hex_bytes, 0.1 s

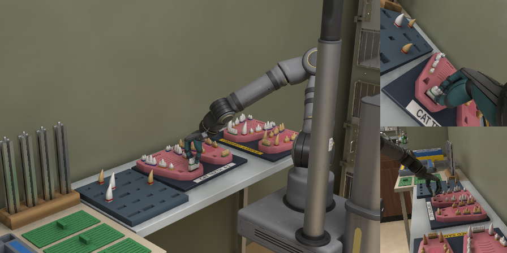R 12 732 1686, 0 100 0, -73 0 68, 8, tips 13 28 105, 18 48 106, 4 49 105. Base. Camera 1605, 0 34 94, 100 0 0

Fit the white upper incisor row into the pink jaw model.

800800800800800800FFF800800800800800800800800800800800800
